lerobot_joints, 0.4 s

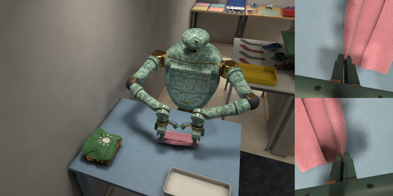R joints 90 19 -95 85 105 -94 -3, 540 -64 55, 10 1 -100, 98 15 10, 4. L joints 96 31 -103 99 105 -89 15, 509 134 55, 10 1 -100, -98 -16 -10, 5. Torso joints 283. Base. Camera 1433 199 1072, -74 -29 -60, -36 93 -2
{"right_j1.pos": 90.1, "right_j2.pos": 19.1, "right_j3.pos": -94.5, "right_j4.pos": 84.7, "right_j5.pos": 105.0, "right_j6.pos": -94.2, "right_j7.pos": -2.7, "right_grip.pos": 4, "left_j1.pos": 95.8, "left_j2.pos": 31.5, "left_j3.pos": -102.9, "left_j4.pos": 99.2, "left_j5.pos": 104.7, "left_j6.pos": -88.8, "left_j7.pos": 15.3, "left_grip.pos": 4, "t1.pos": 282.7, "forward.pos": 0.0, "left.pos": 0.0, "turn_left.pos": 0.0}

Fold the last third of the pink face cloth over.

{"right_j1.pos": 91.6, "right_j2.pos": 24.7, "right_j3.pos": -96.3, "right_j4.pos": 100.6, "right_j5.pos": 96.0, "right_j6.pos": -92.6, "right_j7.pos": 8.5, "right_grip.pos": 0, "left_j1.pos": 98.4, "left_j2.pos": 33.5, "left_j3.pos": -105.4, "left_j4.pos": 112.3, "left_j5.pos": 95.9, "left_j6.pos": -90.1, "left_j7.pos": 28.7, "left_grip.pos": 0, "t1.pos": 282.6, "forward.pos": 0.0, "left.pos": 0.1, "turn_left.pos": 0.0}
